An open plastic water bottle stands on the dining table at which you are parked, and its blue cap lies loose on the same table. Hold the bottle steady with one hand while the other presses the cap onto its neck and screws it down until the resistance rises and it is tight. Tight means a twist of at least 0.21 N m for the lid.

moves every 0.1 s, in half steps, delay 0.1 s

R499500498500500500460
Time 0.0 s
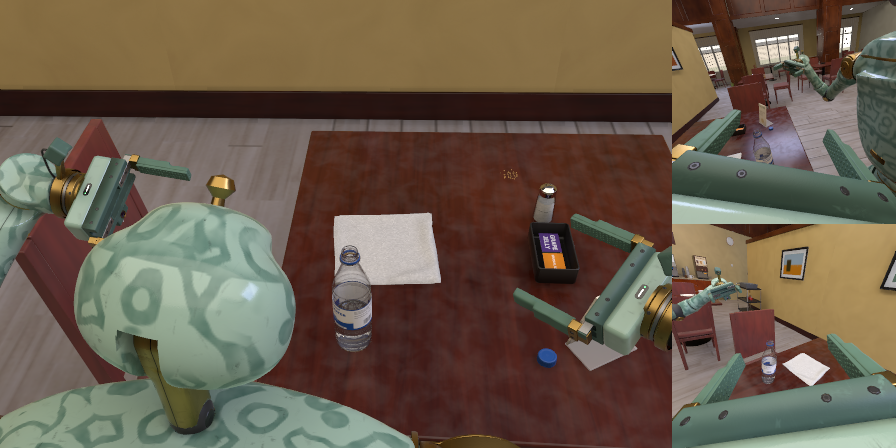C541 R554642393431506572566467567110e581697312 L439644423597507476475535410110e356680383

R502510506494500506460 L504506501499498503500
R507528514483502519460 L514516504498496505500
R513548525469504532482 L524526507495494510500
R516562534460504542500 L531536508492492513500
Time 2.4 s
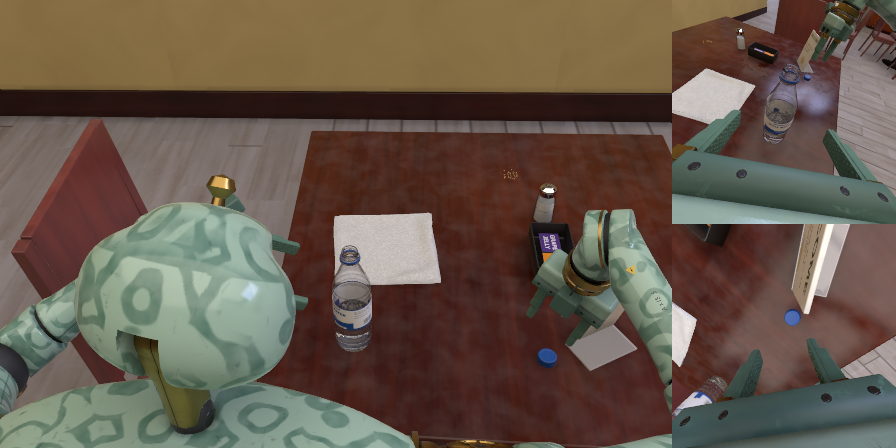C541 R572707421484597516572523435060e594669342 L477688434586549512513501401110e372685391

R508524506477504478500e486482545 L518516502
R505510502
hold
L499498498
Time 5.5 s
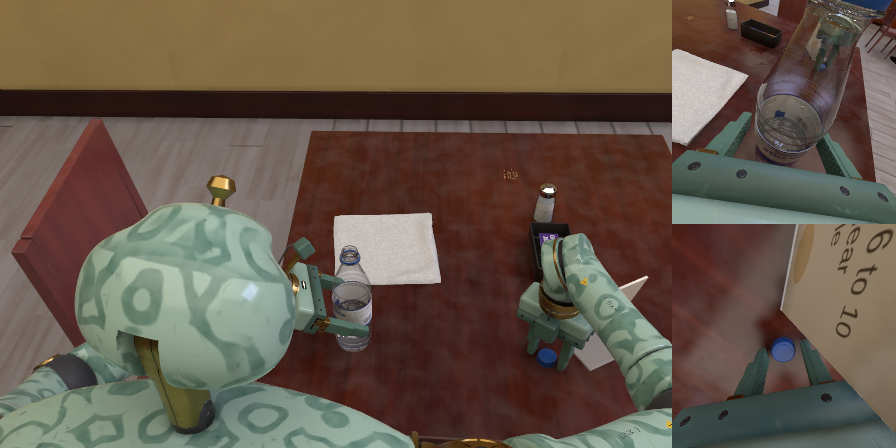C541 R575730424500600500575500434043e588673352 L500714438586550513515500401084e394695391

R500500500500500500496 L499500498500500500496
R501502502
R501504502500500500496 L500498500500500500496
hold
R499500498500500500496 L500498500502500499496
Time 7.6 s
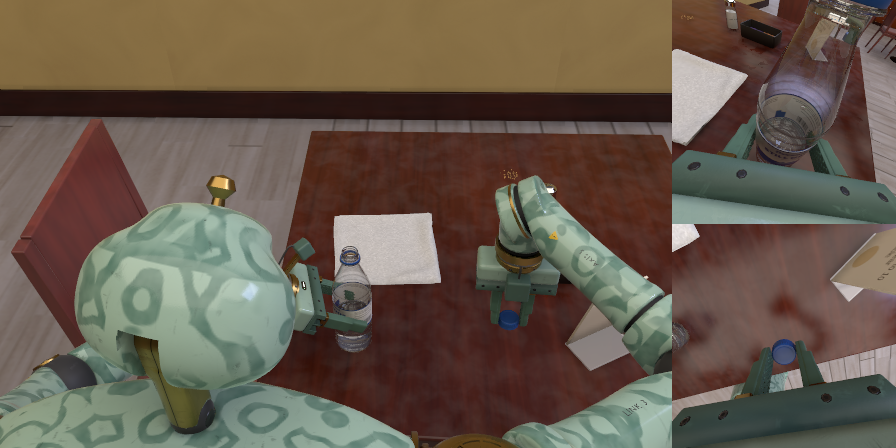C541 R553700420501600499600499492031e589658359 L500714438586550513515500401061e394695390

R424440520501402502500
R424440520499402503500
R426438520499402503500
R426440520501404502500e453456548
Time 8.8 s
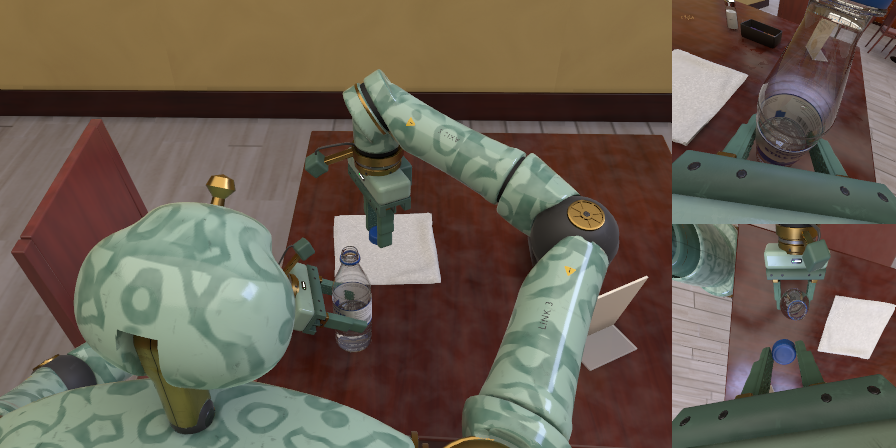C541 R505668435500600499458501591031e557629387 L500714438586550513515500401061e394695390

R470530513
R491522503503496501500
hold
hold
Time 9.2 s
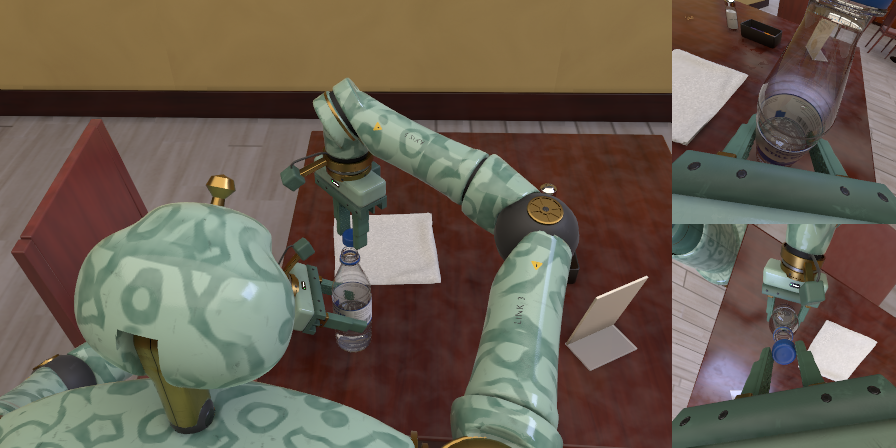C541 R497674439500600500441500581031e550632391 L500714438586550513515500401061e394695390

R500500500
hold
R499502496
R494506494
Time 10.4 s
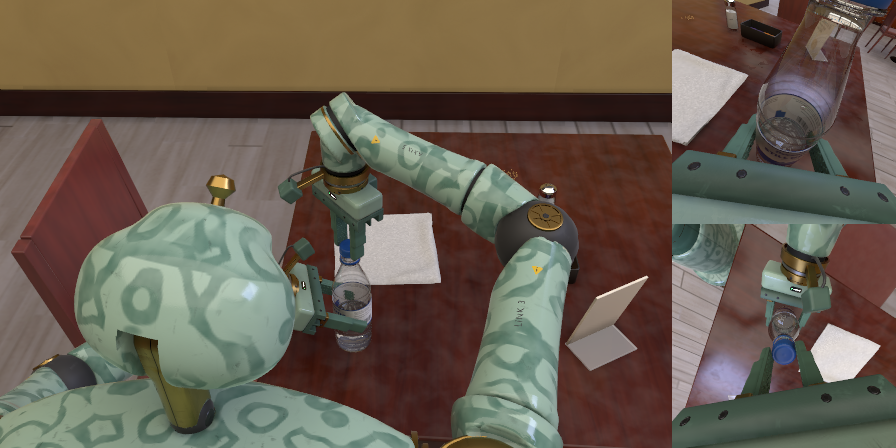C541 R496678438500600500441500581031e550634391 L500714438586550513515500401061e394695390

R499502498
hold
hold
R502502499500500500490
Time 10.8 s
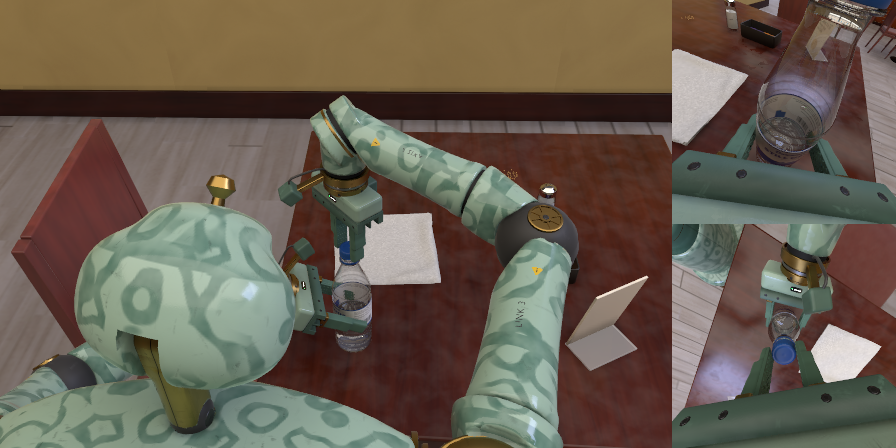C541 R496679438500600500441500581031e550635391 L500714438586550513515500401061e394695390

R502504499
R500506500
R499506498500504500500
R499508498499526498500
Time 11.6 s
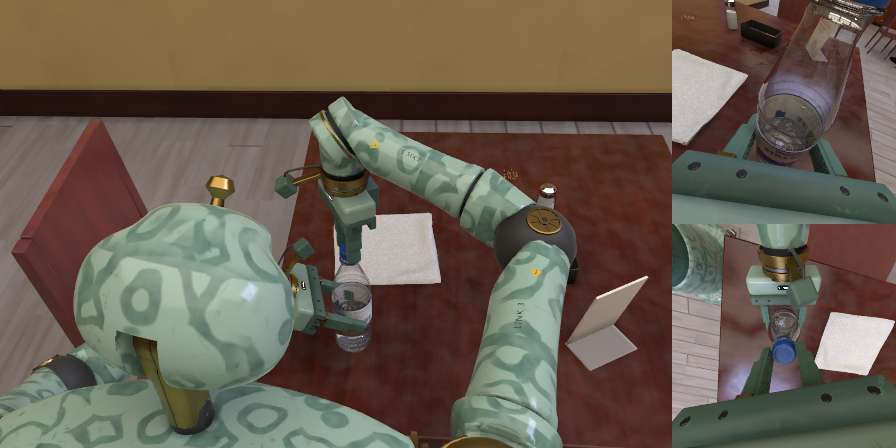C541 R495679438500600500464500593030e550637392 L500714438586550513515500401061e394695390

R501508502499612498500
R501508502499614498500
R503508501500614500500
R502508499500616500500
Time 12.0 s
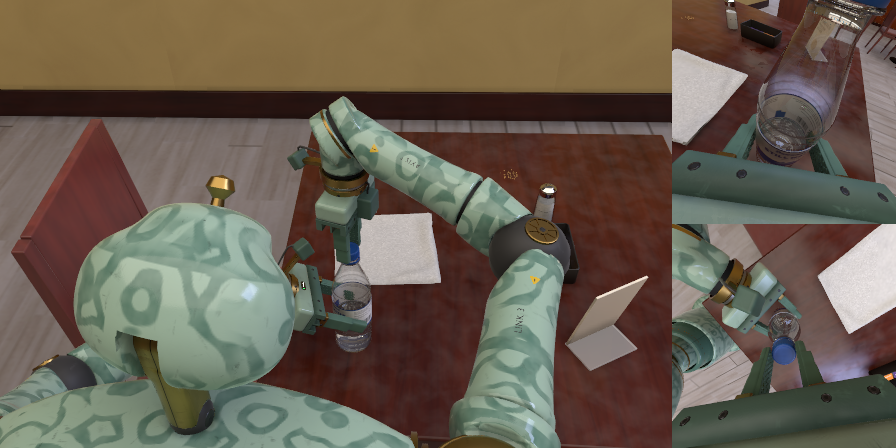C541 R495679438500600500550500587030e549641392 L500714438586550513515500401061e394695390

R502508499499614498500e500508500
R500508500499614498500e502496499
R503508501499614498500e502500499
R504508501499614498500e502506499
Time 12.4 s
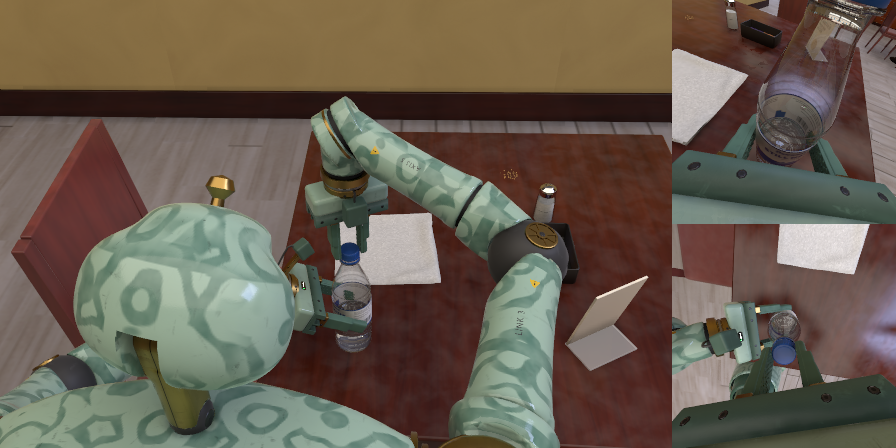C541 R496680438500600500595500533030e549642393 L500714438586550513515500401061e394695390

R502508499499614498500e500506500
R502508499499614498500e502506499
R502508499499614498500e502504499
R504508499499614498500e502504499
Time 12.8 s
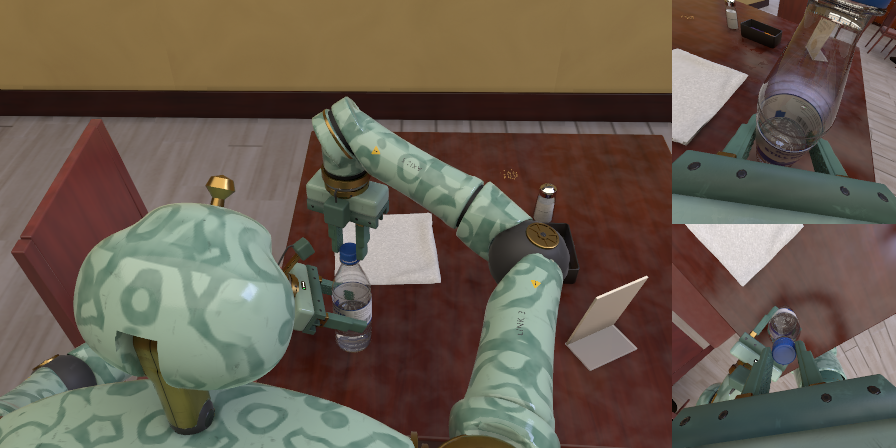C541 R496680438500600500584500445030e549643392 L500714438586550513515500401061e394695390

R503508497499614498500e502508499
R501508497499616498500e502506499
R501508497499616498500e500502500
R501508497499614498500e500504500
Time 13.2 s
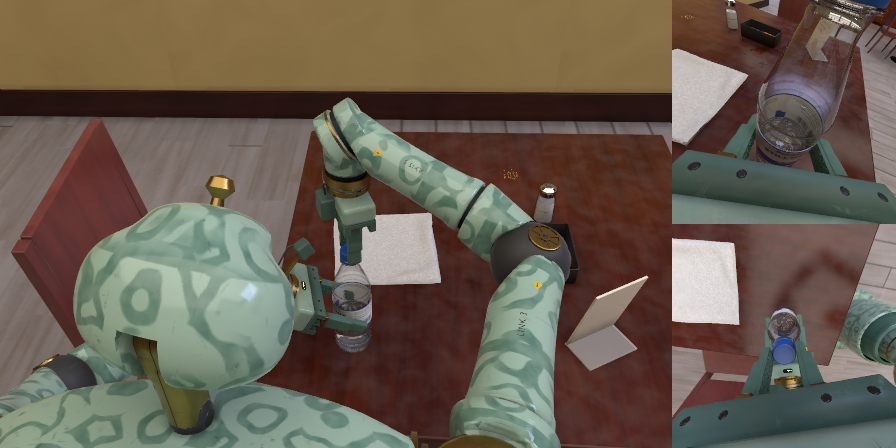C541 R496680438499600500517501402030e550643392 L500714438586550513515500401061e394695390

R501508497499614498500e500504500
R501508497497614499500e500510500
R502508499497610499500
R501508497497588499500
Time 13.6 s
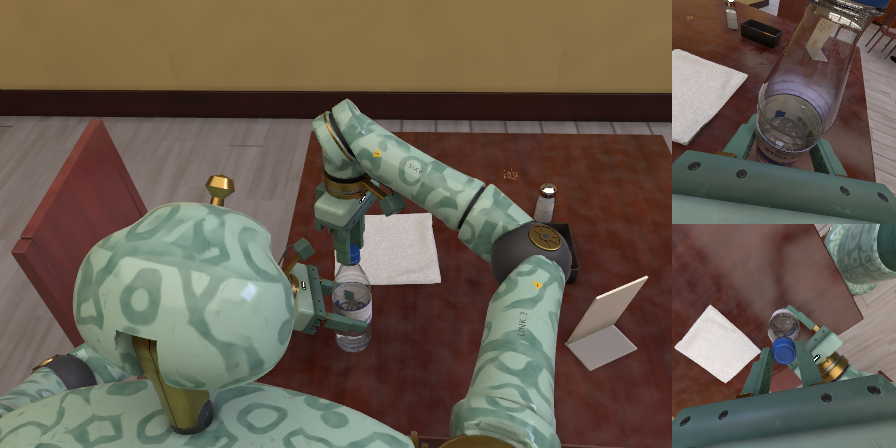C541 R496680438499600501441500419030e550643392 L500714438586550513515500401061e394695390

R499508498499564498500
R499508498499536498500
R502508499
hold
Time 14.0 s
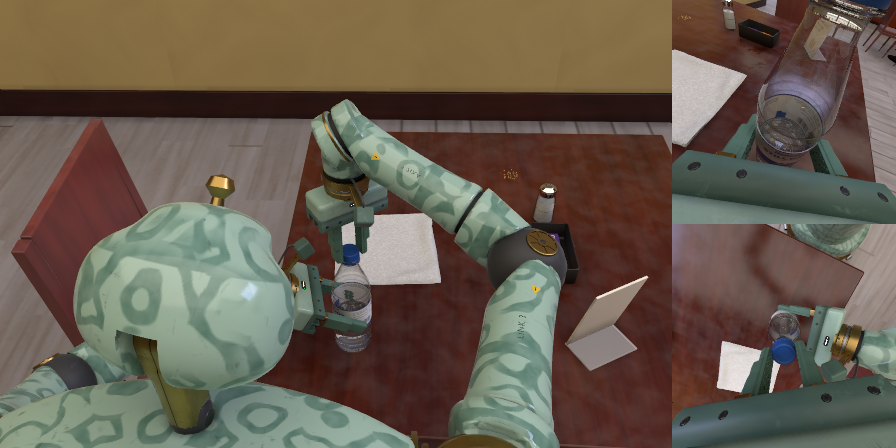C541 R496680438500600500412500452031e549646393 L500714438586550511513500401061e394695391

hold
R502506499500506500519 L500500500500496500540
R502500499 L498498501500496500540
R502480499 L487492498500496500540
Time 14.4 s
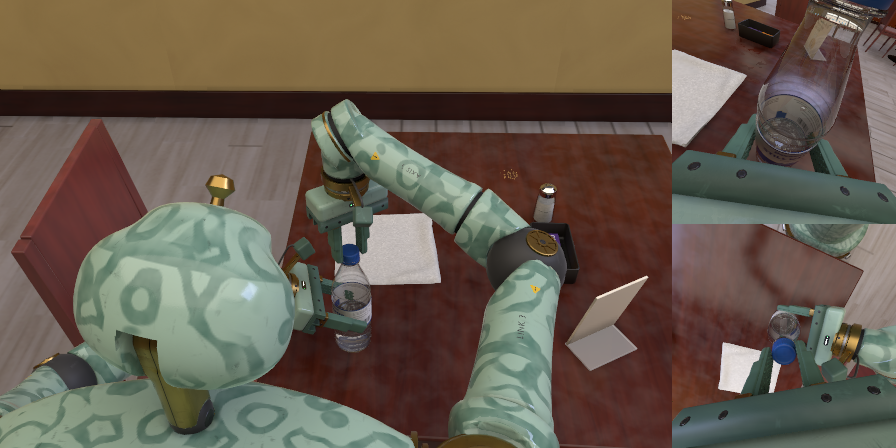C541 R496680438500600500411500455045e549646392 L500714438586550512513500401066e394695391

R501456497 L471484495500498500513
R500444489509500501500 L458476494e463500492
R502440480518500502500 L451470492
R506448470525500506500 L448468491
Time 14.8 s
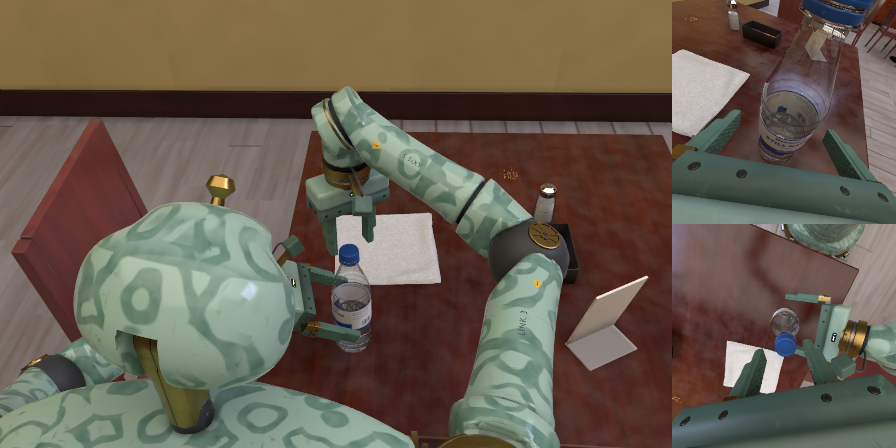C541 R496675437500600501410500456050e550642392 L496712437585550513515500401110e389695390

R508460463530500506500 L446466491
R510472456530500506500 L446466491500500500500
R509476454530502506500 L449468493
R507480459525500506500e530524483 L457474492
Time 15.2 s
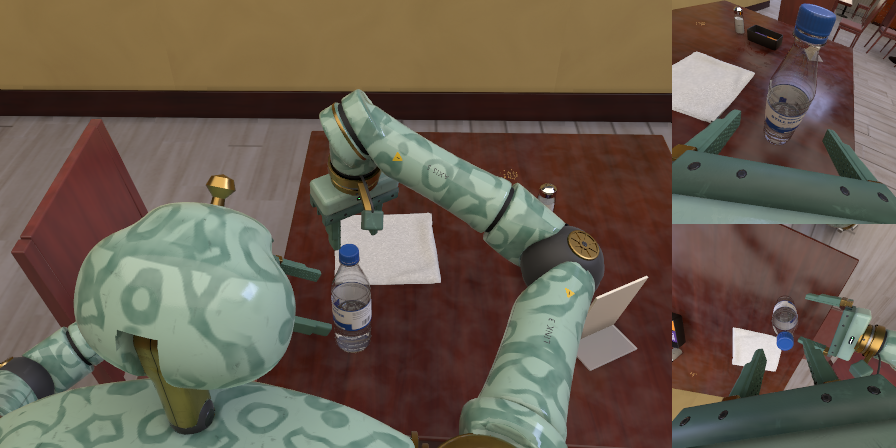C541 R498665430495597523410506457050e559642388 L484705436585550513515500401110e378692388

R505484471518500504500e518526490 L466480493
R503492484509500501500e507516495 L482488496
R502498493
R499500498500500500500
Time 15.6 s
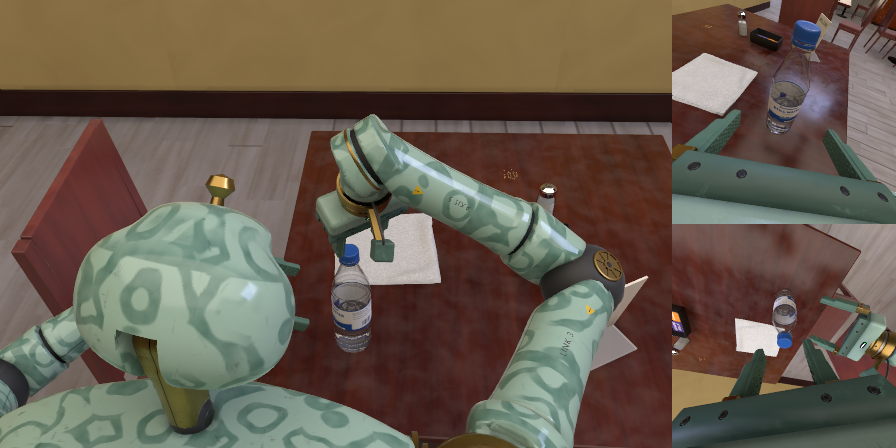C541 R499662424493593537410509458050e564646385 L477700434585550513515500401110e372690387

hold
hold
hold
hold
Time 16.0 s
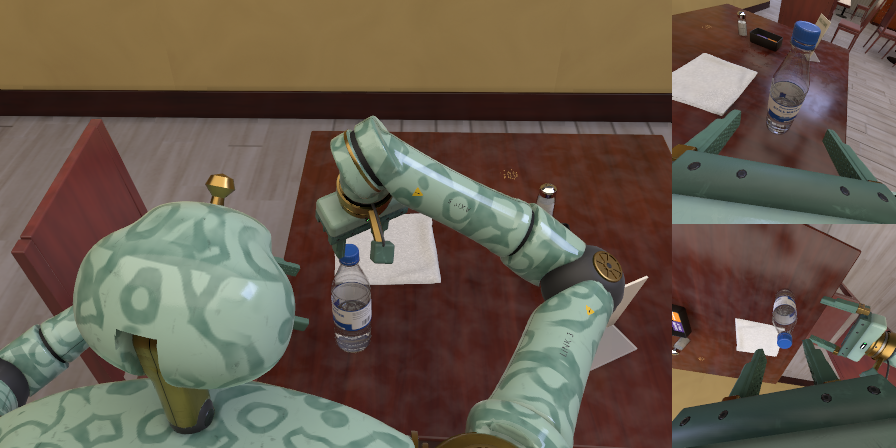C541 R499662423492593537410509458050e564646385 L477700434585550513515500401110e372690387

hold
hold
hold
hold
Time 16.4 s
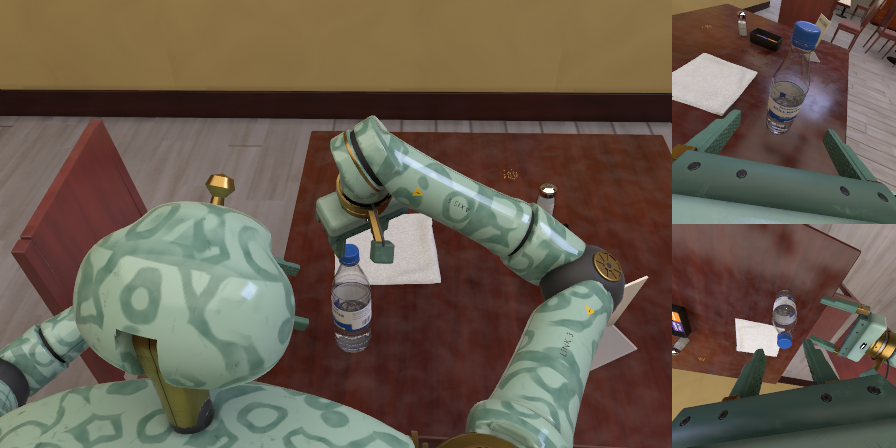C541 R499662423493593537410509458050e564646385 L477700434585550513515500401110e372690387

done
